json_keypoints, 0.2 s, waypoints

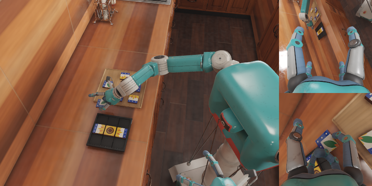R 654 -318 70, 59 -29 -75, -67 33 -66, 46, tips 0 -76 122, 31 0 125, 0 -17 79, -30 0 125. L 444 267 376, 14 -73 -67, -92 16 -37, 126, tips 0 73 123, 73 0 123, 0 -73 123, -73 0 123. Base. Camera 687 465 1076, -18 -61 -77, -96 28 0
{"right": {"points": [582.1, -283.9, 159.9, 675.6, -329.2, 91.5, 631.4, -307.5, 48.1], "thumb": [0.0, -76.2, 121.8], "index": [31.4, 0.0, 125.4], "middle": [0.0, -17.2, 79.1], "ring": [-30.1, 0.0, 124.9]}, "left": {"points": [427.3, 354.5, 455.8, 377.2, 278.4, 348.8, 511.0, 255.0, 402.6], "thumb": [0.0, 72.7, 123.1], "index": [72.8, 0.0, 123.1], "middle": [0.0, -72.8, 123.1], "ring": [-72.8, 0.0, 123.1]}, "base": [0.0, 0.0, 0.000]}

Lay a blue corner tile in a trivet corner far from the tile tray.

{"right": {"points": [601.1, -236.3, 159.8, 694.8, -281.6, 91.7, 650.4, -259.8, 48.0], "thumb": [0.0, -76.9, 122.1], "index": [24.9, 0.0, 124.4], "middle": [0.0, -17.3, 78.9], "ring": [-23.2, 0.0, 123.4]}, "left": {"points": [426.9, 354.6, 455.8, 376.9, 278.5, 348.8, 510.7, 255.1, 402.7]}}
